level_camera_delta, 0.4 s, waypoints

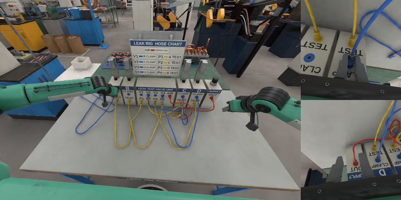R 410 447 369, 3 86 50, -100 0 6, 34. L -251 520 557, 4 85 52, -100 1 8, 13. Base. Camera 1461, 0 71 70, 100 0 0

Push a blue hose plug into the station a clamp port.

R500500500 L501500518501501501487 B500500500
